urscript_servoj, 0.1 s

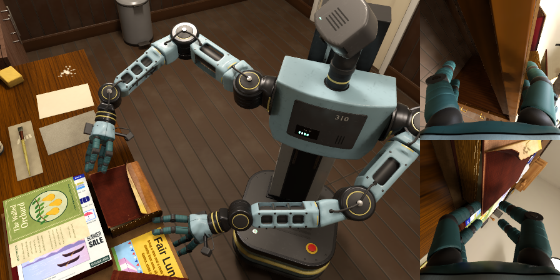R joints 70 122 -85 99 -18 36 72, 409 -592 836, 88 18 -44, 26 59 76, 29, tips 18 -22 131, 19 22 131, -19 22 131, -19 -22 131. L joints 59 -19 -85 54 -152 19 25, 488 -347 709, 42 -83 -37, 5 -38 92, 112, tips 19 66 131, 19 -66 131, -19 -66 131, -19 69 130. Torso joints 470. Camera 894 -101 1655, -63 -20 -75, -32 95 2
servoj([1.2287, 2.1351, -1.4897, 1.7231, -0.3143, 0.6266, 1.2559]) # right
rq_move(190) # right
set_thumb([0.018, -0.022, 0.131]) # right
set_index([0.019, 0.022, 0.131]) # right
set_middle([-0.019, 0.022, 0.131]) # right
set_ring([-0.019, -0.022, 0.131]) # right
servoj([1.0374, -0.3354, -1.4892, 0.9424, -2.6603, 0.3314, 0.4437]) # left
rq_move(0) # left
set_thumb([0.019, 0.066, 0.131]) # left
set_index([0.019, -0.066, 0.131]) # left
set_middle([-0.019, -0.066, 0.131]) # left
set_ring([-0.019, 0.069, 0.130]) # left
set_torso([0.470])

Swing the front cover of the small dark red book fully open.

servoj([1.2379, 2.1249, -1.4843, 1.7040, -0.3176, 0.6503, 1.2342]) # right
rq_move(192) # right
servoj([1.0418, -0.3412, -1.4970, 0.9362, -2.6560, 0.3359, 0.4384]) # left
set_ring([-0.019, 0.058, 0.134]) # left
